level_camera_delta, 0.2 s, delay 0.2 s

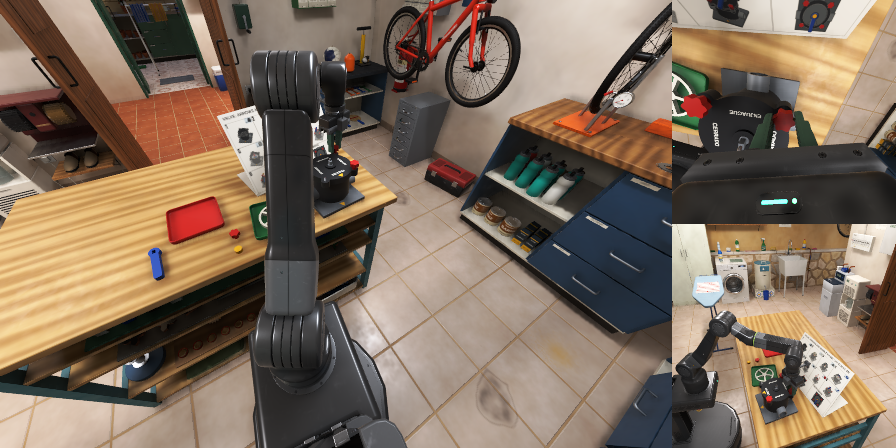R -5 424 764, 0 100 1, 65 0 76, 30. Base. Camera 586, 0 74 67, 100 0 0

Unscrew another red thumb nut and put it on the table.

R500500500500488500471 B500500500
